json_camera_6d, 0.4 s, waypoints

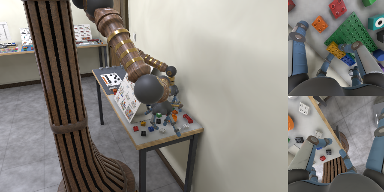R 104 179 1297, 0 89 45, -79 28 -55, 41, tips 0 -31 179, 146 0 157, 0 30 179, -145 0 159. L 205 68 1707, 2 88 47, -79 30 -53, 24, tips 0 23 178, 116 0 177, 0 -21 177, -124 0 174. Base. Camera 864, 0 -89 -45
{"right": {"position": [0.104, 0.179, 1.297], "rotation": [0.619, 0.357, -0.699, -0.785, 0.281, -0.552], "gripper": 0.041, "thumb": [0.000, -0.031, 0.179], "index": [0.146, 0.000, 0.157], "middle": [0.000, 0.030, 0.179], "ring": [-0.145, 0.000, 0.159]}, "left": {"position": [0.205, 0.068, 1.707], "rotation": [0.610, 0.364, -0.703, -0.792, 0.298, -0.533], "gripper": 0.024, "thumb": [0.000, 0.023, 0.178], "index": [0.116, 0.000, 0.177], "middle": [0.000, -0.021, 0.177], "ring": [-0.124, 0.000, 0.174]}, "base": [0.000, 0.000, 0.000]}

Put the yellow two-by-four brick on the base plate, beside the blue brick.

{"right": {"position": [0.103, 0.179, 1.297], "rotation": [0.619, 0.357, -0.700, -0.785, 0.281, -0.551], "gripper": 0.042, "thumb": [0.000, -0.031, 0.179], "index": [0.146, 0.000, 0.157], "middle": [0.000, 0.031, 0.179], "ring": [-0.146, 0.000, 0.158]}, "left": {"position": [0.204, 0.083, 1.715], "rotation": [0.610, 0.360, -0.706, -0.792, 0.300, -0.531], "gripper": 0.009, "thumb": [0.000, -0.007, 0.158], "index": [0.115, 0.000, 0.177], "middle": [0.000, 0.021, 0.146], "ring": [-0.129, 0.000, 0.171]}, "base": [0.000, 0.000, 0.000]}
